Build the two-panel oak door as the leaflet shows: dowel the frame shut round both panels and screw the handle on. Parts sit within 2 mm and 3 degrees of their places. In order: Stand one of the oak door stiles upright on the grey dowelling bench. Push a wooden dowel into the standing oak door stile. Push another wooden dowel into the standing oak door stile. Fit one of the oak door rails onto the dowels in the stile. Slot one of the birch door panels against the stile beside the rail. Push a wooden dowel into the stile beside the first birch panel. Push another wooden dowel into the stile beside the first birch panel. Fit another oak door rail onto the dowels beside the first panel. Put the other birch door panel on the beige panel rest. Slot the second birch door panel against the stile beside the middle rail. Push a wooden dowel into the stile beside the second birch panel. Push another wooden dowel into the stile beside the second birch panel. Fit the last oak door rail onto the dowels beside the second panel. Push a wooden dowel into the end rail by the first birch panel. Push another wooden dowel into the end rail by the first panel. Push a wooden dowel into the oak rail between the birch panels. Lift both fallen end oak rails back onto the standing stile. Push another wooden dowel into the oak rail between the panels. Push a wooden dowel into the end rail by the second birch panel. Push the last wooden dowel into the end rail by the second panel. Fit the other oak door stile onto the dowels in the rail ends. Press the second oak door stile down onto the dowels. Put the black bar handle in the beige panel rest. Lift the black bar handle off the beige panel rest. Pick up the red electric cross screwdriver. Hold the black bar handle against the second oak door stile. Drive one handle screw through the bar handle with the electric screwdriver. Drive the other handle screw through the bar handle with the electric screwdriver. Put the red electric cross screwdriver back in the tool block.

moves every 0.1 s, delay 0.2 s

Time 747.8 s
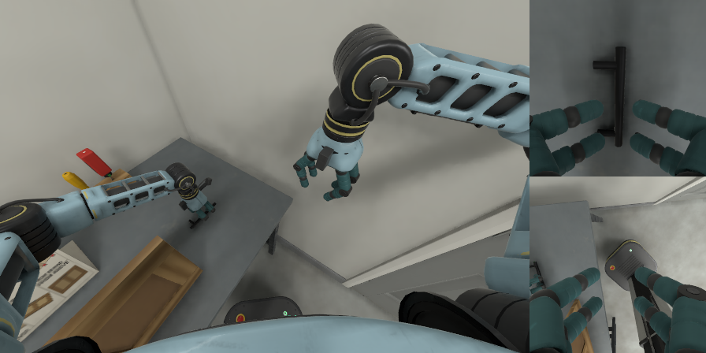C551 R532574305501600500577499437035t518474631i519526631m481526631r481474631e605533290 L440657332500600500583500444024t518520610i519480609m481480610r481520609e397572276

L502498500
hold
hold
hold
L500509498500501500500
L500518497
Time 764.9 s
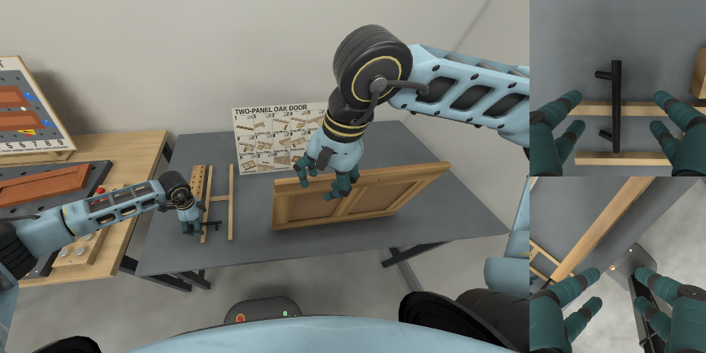C551 R532574305501600500577499437035t518474631i519526631m481526631r481474631e605533290 L440653321500600500489500599071t519543631i519456631m481456631r481544631e391574268

L493502498t500499500i500502500m500501500r500499500
L493502498t500491499i500514498m500513498r500487498
L493502498t500495500i500505500m500505500r500495500
L492503498i500505500r500495500
L492503498t500490498i500515497m500515497r500485497
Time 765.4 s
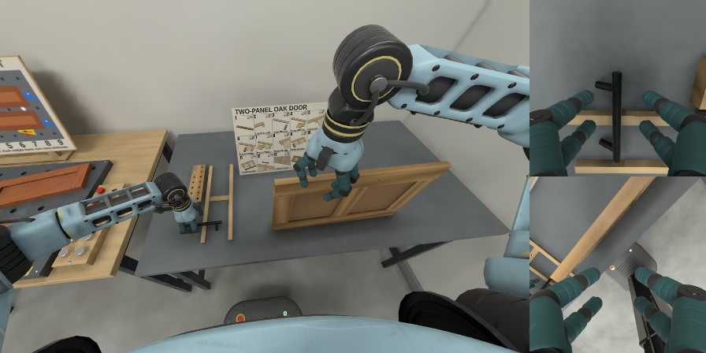C551 R532574305501600500577499437035t518474631i519526631m481526631r481474631e605533290 L437655320500600500489500599044t519531631i519470631m481470631r481530631e390574266

L492503498t500499500i500500501m500500501r500500501
L493503498i500497500m500498500r500503500
L495503498i500493501m500493501r500507501
L498503499t500502500
L499503499
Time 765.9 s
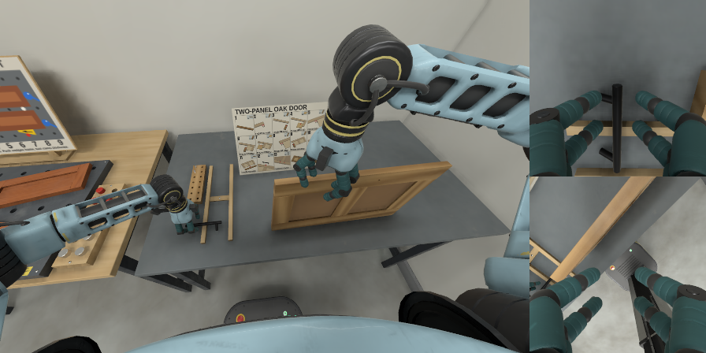C551 R532574305501600500577499437035t518474631i519526631m481526631r481474631e605533290 L434656320500600500489500599037t519527631i519473631m481474631r481527631e389574264

L500504499
L500504499
L501504499
L501504499
L501503499
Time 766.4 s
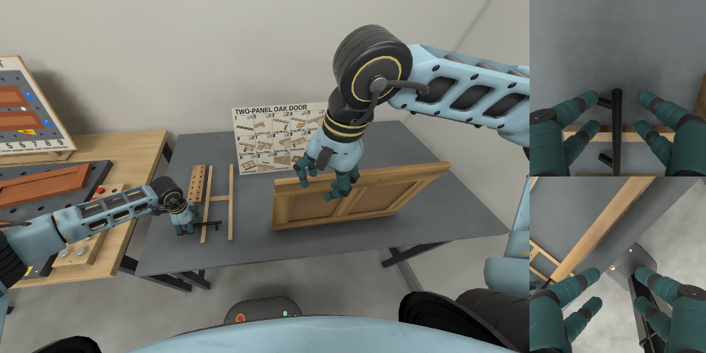C551 R532574305501600500577499437035t518474631i519526631m481526631r481474631e605533290 L434658320500600500489500599039t519528631i519472631m481472631r481528631e389574265

L500502499
hold
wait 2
Lt500495500i500505500m500505500r500495500
hold
Lt500495500i500505500m500505500r500495500
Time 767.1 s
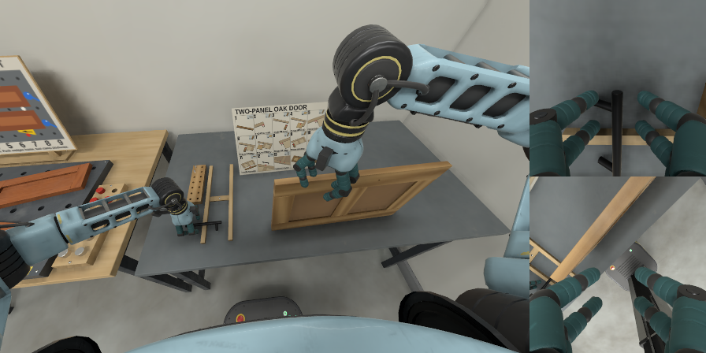C551 R532574305501600500577499437035t518474631i519526631m481526631r481474631e605533290 L434659320499600500489500599039t519528631i519472631m481472631r481528631e389575265

Lt500495500i500505500m500505500r500495500
Lt500495500i500505500m500505500r500495500
Lt500495500i500505500m500505500r500495500
Lt500495500i500505500m500505500r500495500
Lt500495500i500505500m500505500r500495500
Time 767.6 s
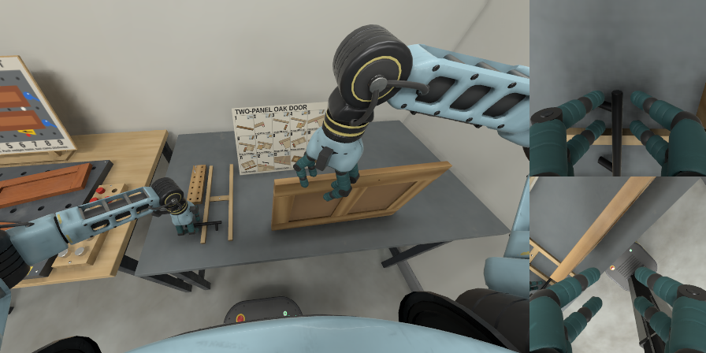C551 R532574305501600500577499437035t518474631i519526631m481526631r481474631e605533290 L434659320499600500489500599024t519520631i519479631m481479631r481521631e389575265

Lt500495500i500505500m500505500r500495500
Lt500495500i500505500m500505500r500495500
Lt500495500i500505500m500505500r500495500
Lt500501500i500501500m500502500r500495500
Lt500499499i500502499r500499499
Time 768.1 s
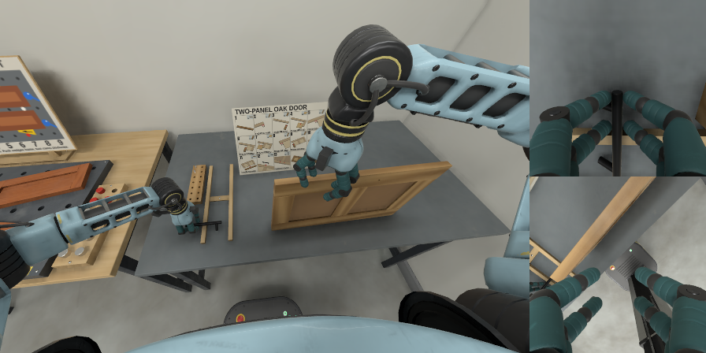C551 R532574305501600500577499437035t518474631i519526631m481526631r481474631e605533290 L434659320499600500489500599010t519513631i519486631m481486631r481514631e389575265

Lt500488495i500517492m500517492r500484493
Lt500478488i500532481m500531481r500470481
Lt500472483i500539472m500540471r500462472
Li500539472
Lt500475485m500538472
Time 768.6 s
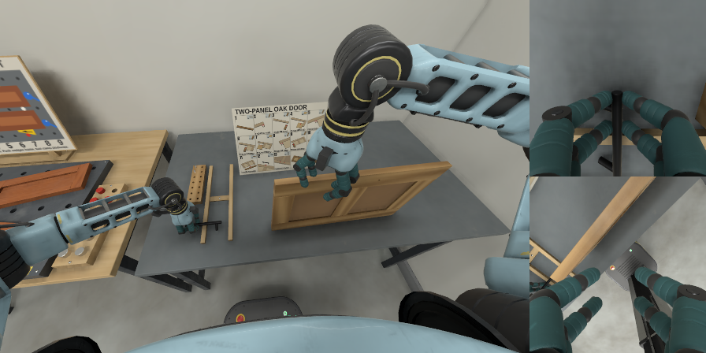C551 R532574305501600500577499437035t518474631i519526631m481526631r481474631e605533290 L434659320499600500489500599005t519510630i519488631m481488631r481510630e389575265

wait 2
L501494499
L500490499
L500486499
L500482499e496490500
L500464499
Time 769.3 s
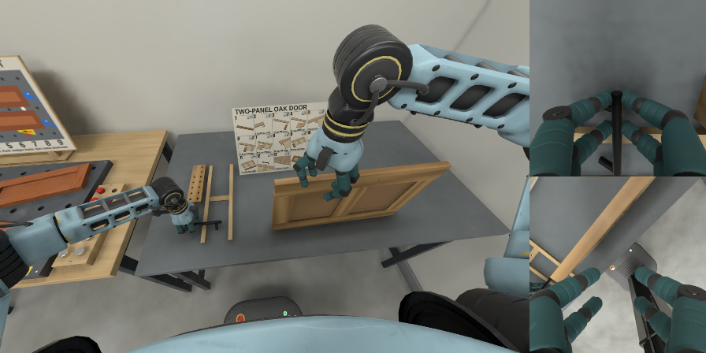C551 R532574305501600500577499437035t518474631i519526631m481526631r481474631e605533290 L434658320499600500489500599005t519510630i519488631m481489631r481510630e389574264

L500450499
L500456498
hold
hold
L500497500
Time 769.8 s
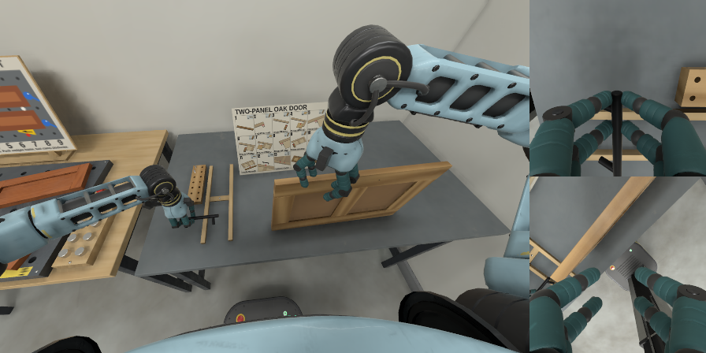C551 R532574305501600500577499437035t518474631i519526631m481526631r481474631e605533290 L434644320499600501489499599005t519510630i519488631m481489630r481510630e386568263

hold
hold
R526498504500511500500t500489500i500512500m500511500r500489500 L501475499
R551497510501523500500 L501452499
R572496514501532500500t500491500 L501433498
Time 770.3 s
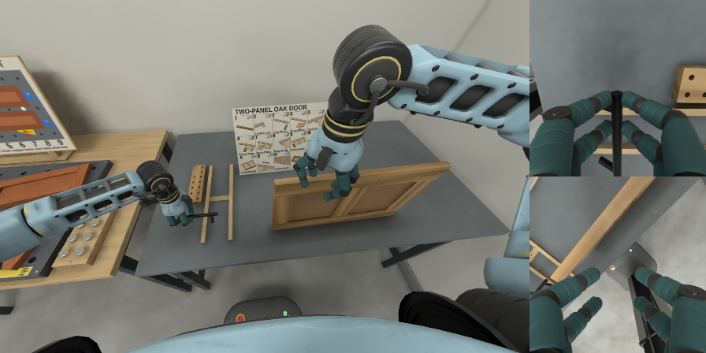C551 R533574305501600500577499436035t518474631i519526631m481526631r481474631e607534289 L434642320499600500489500599005t519510630i519488631m481489631r481510630e386567263

R579497515501534500500i500504500r500495500 L502428498
R580496516500535499500 L501427498
R579496516500535499500 L500428499
R578496516500535499500 L499428499
R578496516501535499500 L499428499e502475508
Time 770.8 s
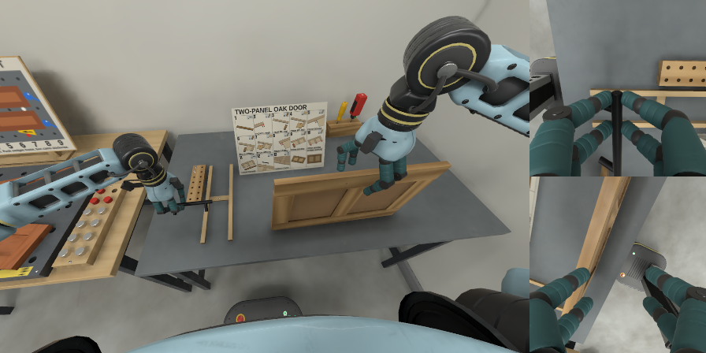C551 R561573312500600501542501409057t518463631i519537631m481537631r481463631e622542269 L433614320499600501489499599005t519510630i519488631m481489631r481510630e383558262

R579496516501535498500 L499427498
R579496515501535498500 L500427498
R579496515501535498500 L500427498e508473512
R578496516501535499500 L500431498e508467509
R578496516500536499500 L499451498e505473504
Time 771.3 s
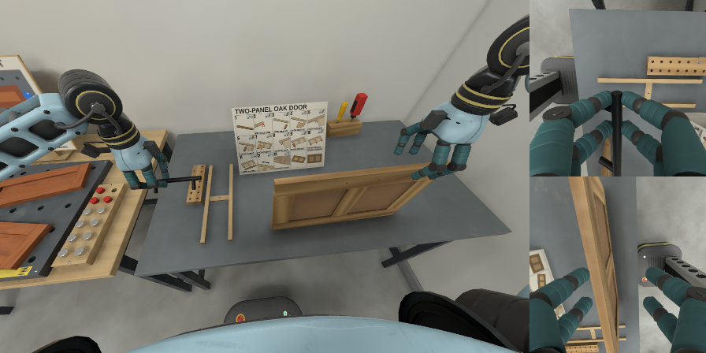C551 R591571318500600501497501400057t518463631i519537631m481537631r481463631e627546258 L433587320499600501489499599005t519510630i519488631m481489631r481510630e384550264

R578497516500536498500 L499474498
R578496515501535498500
R574496514501533498500
R552497510501524498500 L499499499
hold
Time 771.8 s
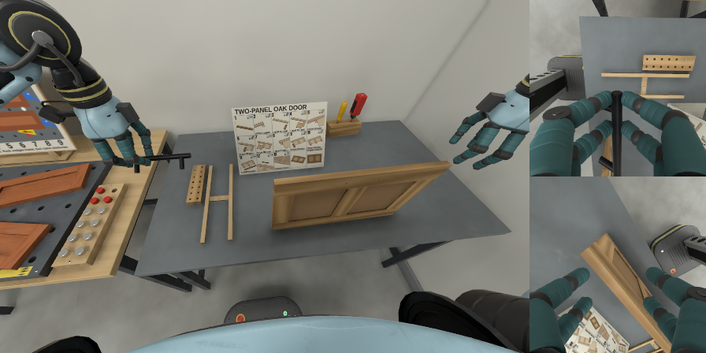C551 R624570326500600500448500414057t518463631i519537631m481537631r481463631e627547256 L433569319499600500489500599005t519510630i519488631m481489631r481510630e385541266

R508499500
hold
hold
hold
hold
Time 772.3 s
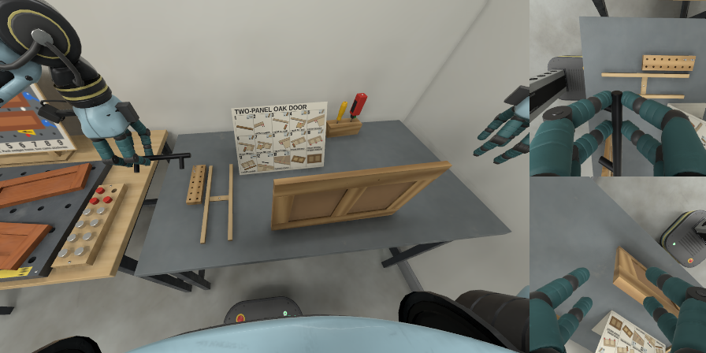C551 R637569328501600501432501427057t518463631i519537631m481537631r481463631e627546258 L433569319499600500489500599005t519510630i519488631m481489631r481510630e386541266

hold
L499500499500499499500
R499499499
hold
hold
B500499501
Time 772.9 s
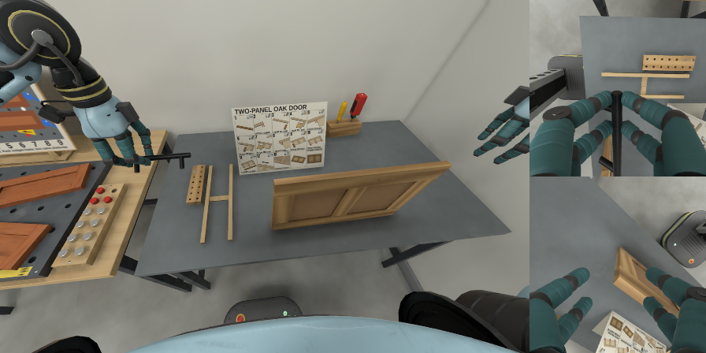C551 R637569328502600501432502427057t518463631i519537631m481537631r481463631e626546258 L433569319500600500489500599005t519510630i519488631m481489631r481510630e385541266

B499494505
B499488511
Lt500476486i500539471m500538471 B498481517
B497475522
B497469527
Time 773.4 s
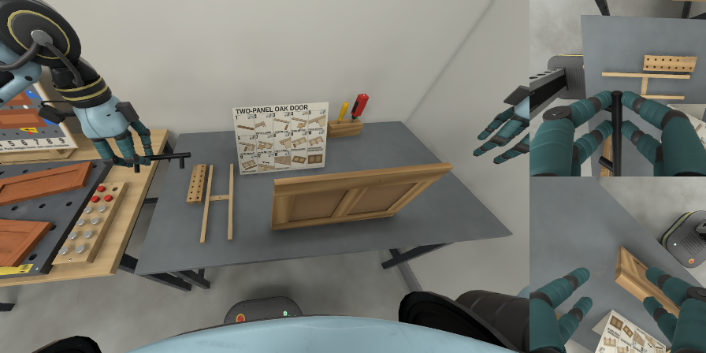C551 R638569328502600501432502427057t518463631i519537631m481537631r481463631e628546258 L433569319500600500489500599005t519510630i519488631m481489631r481510630e386541266

B497464532
R501500499 B496458537
B496453542
B496449546
B495445549
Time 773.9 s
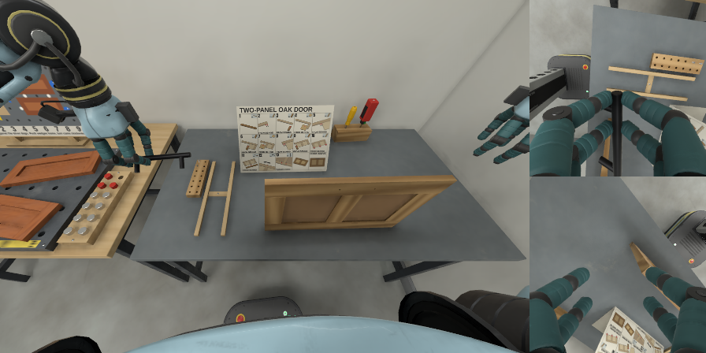C551 R638569328502600501432502427057t518463631i519537631m481537631r481463631e629546261 L433569319500600500489500599005t519510630i519488630m481489630r481510630e388541264

B495441552
B496438554
B496436556
B495434558
B495433560
